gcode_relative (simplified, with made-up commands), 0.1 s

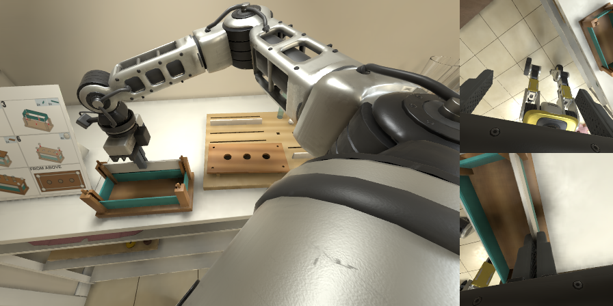R 470 -137 951, 0 0 -100, 71 -70 0, 4. L 365 171 1254, 0 0 -100, 0 -100 0, 110. Base. Head -49 48. Camera 92 -60 1332, 44 -51 -74, -76 -65 0

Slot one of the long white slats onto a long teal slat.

T1 G91 G1 X0.0 Y0.1 Z-0.7 A0.0 B0.0 C0.0 S19.7
